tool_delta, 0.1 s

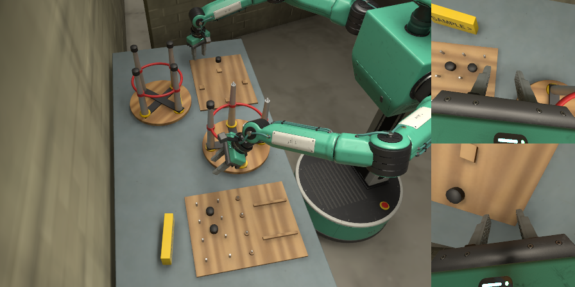R -79 1117 1436, 0 100 0, -75 0 -66, 47. L 3 1005 696, -61 79 -7, -11 0 99, 44. Base. Camera 1172, 0 79 62, 100 0 0

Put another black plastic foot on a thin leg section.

R500500500 L487463534502498498503 B500500500
